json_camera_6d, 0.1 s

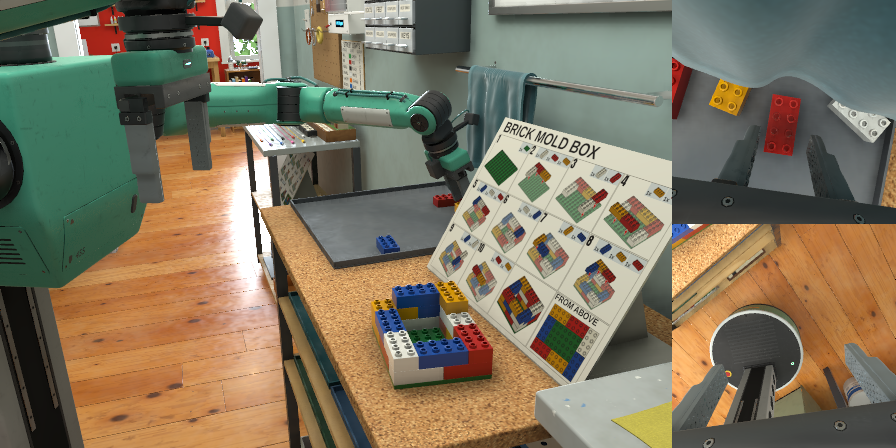R -160 -52 603, 5 94 33, -18 34 -92, 110. L 275 -57 1285, 42 80 42, 32 30 -90, 44. Base. Camera 451, -5 -94 -33
{"right": {"position": [-0.160, -0.052, 0.603], "rotation": [0.983, 0.017, -0.182, -0.177, 0.337, -0.925], "gripper": 0.110}, "left": {"position": [0.275, -0.057, 1.285], "rotation": [0.849, -0.513, 0.129, 0.320, 0.304, -0.897], "gripper": 0.044}, "base": [0.000, 0.000, 0.000]}

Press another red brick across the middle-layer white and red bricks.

{"right": {"position": [-0.160, -0.052, 0.603], "rotation": [0.983, 0.017, -0.182, -0.177, 0.337, -0.925], "gripper": 0.110}, "left": {"position": [0.275, -0.056, 1.284], "rotation": [0.849, -0.513, 0.128, 0.319, 0.304, -0.897], "gripper": 0.044}, "base": [0.000, 0.000, 0.000]}
